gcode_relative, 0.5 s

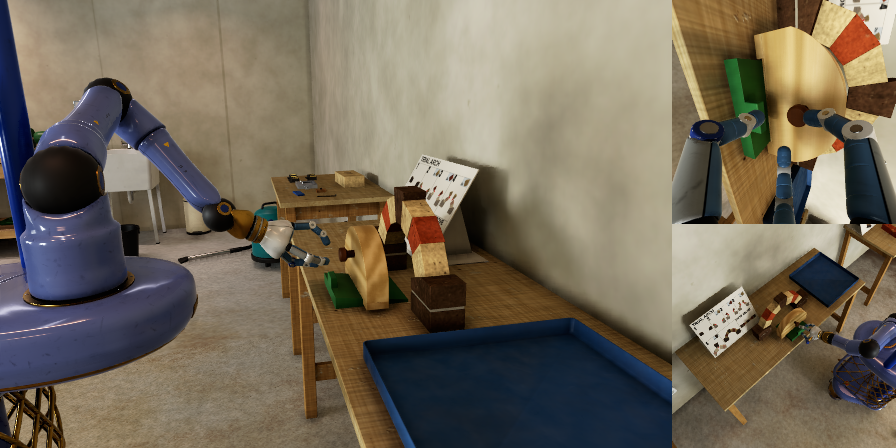R 489 293 104, 88 9 -47, 44 -54 72, 51, tips 0 -33 147, 29 17 146, -29 17 146. Base. Camera 338 -801 453, 17 96 -24, 98 -18 -3

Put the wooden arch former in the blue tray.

G91 G1 X10.1 Y-0.2 Z0.2 A13.5 B-13.0 C-9.7 S51.0
